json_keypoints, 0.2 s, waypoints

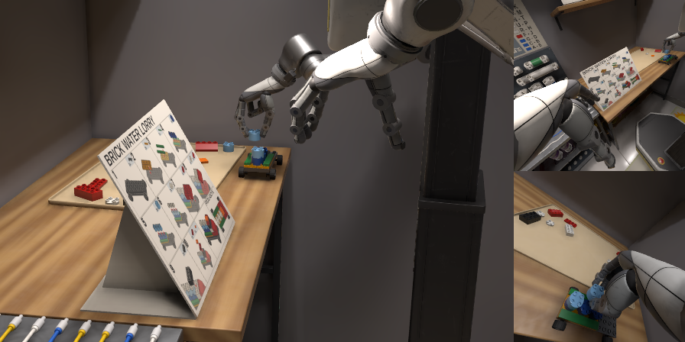R 382 -330 117, 2 0 -100, 100 -4 2, 23, tips 15 30 134, 26 69 136, 7 69 135, -12 47 60. L 29 500 345, -7 -33 -94, -98 19 0, 104, tips 9 10 133, 25 -112 135, 6 -113 135, -11 -113 131. Base. Camera -87 1430 578, 24 -92 -30, -97 -26 2
{"right": {"points": [379.7, -330.1, 236.6, 360.3, -328.7, 116.3, 403.0, -330.4, 116.9], "thumb": [15.2, 29.8, 134.0], "index": [26.5, 68.5, 136.0], "middle": [7.1, 68.9, 134.9], "ring": [-11.6, 47.0, 60.1]}, "left": {"points": [37.4, 539.8, 458.1, -31.4, 511.7, 345.4, 90.0, 487.9, 345.1], "thumb": [8.8, 9.9, 133.1], "index": [24.9, -112.5, 134.8], "middle": [6.5, -112.6, 135.3], "ring": [-11.4, -113.2, 131.3]}, "base": [0.0, 0.0, 0.000]}

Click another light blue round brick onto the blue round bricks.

{"right": {"points": [367.8, -339.4, 229.9, 355.3, -338.5, 109.7, 382.8, -341.5, 110.0], "thumb": [18.2, 66.8, 119.0], "index": [22.5, 47.6, 127.9], "middle": [5.5, 53.7, 127.5], "ring": [-11.6, 47.1, 60.1]}, "left": {"points": [38.1, 539.6, 458.1, -30.8, 511.6, 345.4, 90.6, 487.7, 345.1]}, "base": [0.1, 0.0, 0.000]}
